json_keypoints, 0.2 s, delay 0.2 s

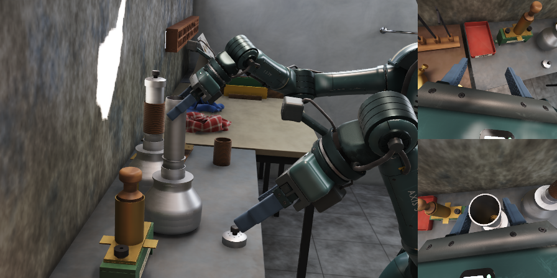R 668 -28 1111, 72 11 -69, 15 -99 0, 61. L 484 495 1107, 66 -27 -70, -39 -92 0, 78. Base. Camera 527 1148 1393, 4 -96 -28, -100 -6 6
{"right": {"points": [581.8, -41.2, 1193.9, 661.7, 12.1, 1111.2, 673.8, -68.2, 1111.1]}, "left": {"points": [404.7, 527.6, 1191.1, 465.1, 449.5, 1107.2, 502.9, 539.9, 1107.4]}, "base": [0.0, 0.0, 0.000]}

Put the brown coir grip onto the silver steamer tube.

{"right": {"points": [578.0, -42.0, 1198.1, 657.2, 15.6, 1115.4, 670.6, -73.2, 1115.2]}, "base": [0.0, -0.2, 0.000]}
